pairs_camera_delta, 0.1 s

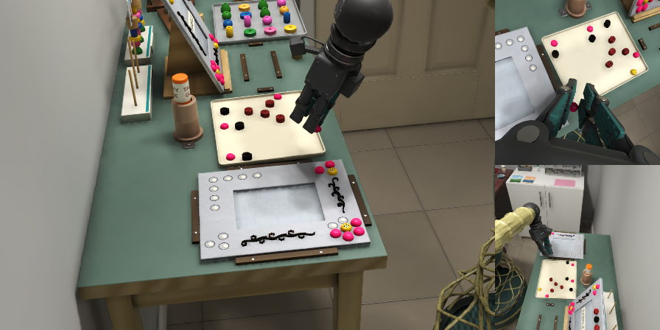R 110 -89 1144, -29 60 74, 57 -51 64, 15. Camera 1510, -6 -81 -58

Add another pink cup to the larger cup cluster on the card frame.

position x=+7 y=+32 z=-45 rotation rx=-0.3 ry=+2.5 rz=+1.6 grip=-3
